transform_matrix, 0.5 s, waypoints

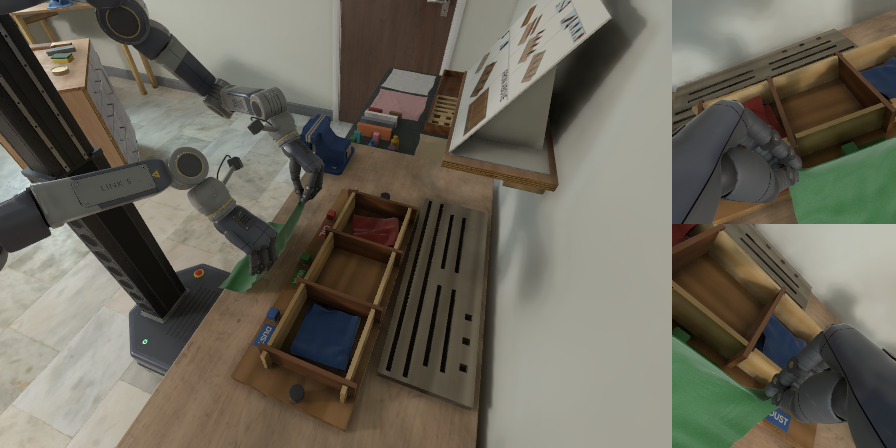R 569 -104 156, 5 -10 -99, 100 0 5, 0, tips 13 44 124, 23 47 125, 4 52 128, -12 47 121, -28 49 109. L 568 107 155, 5 -39 -92, -100 0 -6, 0, tips 15 -42 125, 23 -50 126, 5 -49 126, -13 -47 121, -28 -49 109. Base. Camera 851 -439 720, -23 64 -74, 94 35 1
right matrix: 0.004 0.999 0.051 0.569 0.995 0.002 -0.102 -0.104 -0.102 0.051 -0.993 0.156; gripper: 0.000; thumb: 0.013 0.044 0.124; index: 0.023 0.047 0.125; middle: 0.004 0.052 0.128; ring: -0.012 0.047 0.121; little: -0.028 0.049 0.109
left matrix: -0.024 -0.998 0.051 0.568 -0.920 0.002 -0.393 0.107 0.392 -0.056 -0.918 0.155; gripper: 0.000; thumb: 0.015 -0.042 0.125; index: 0.023 -0.050 0.126; middle: 0.005 -0.049 0.126; ring: -0.013 -0.047 0.121; little: -0.028 -0.049 0.109
base: 0.000 0.000 0.000

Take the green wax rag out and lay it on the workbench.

right matrix: 0.008 0.995 0.096 0.580 0.995 0.002 -0.104 -0.104 -0.104 0.097 -0.990 0.139; thumb: 0.017 0.064 0.115; index: 0.020 0.038 0.120; middle: 0.004 0.043 0.123
left matrix: -0.040 -0.994 0.097 0.580 -0.919 -0.001 -0.394 0.107 0.392 -0.105 -0.914 0.139; thumb: 0.018 -0.063 0.116; index: 0.020 -0.039 0.121; middle: 0.005 -0.043 0.122
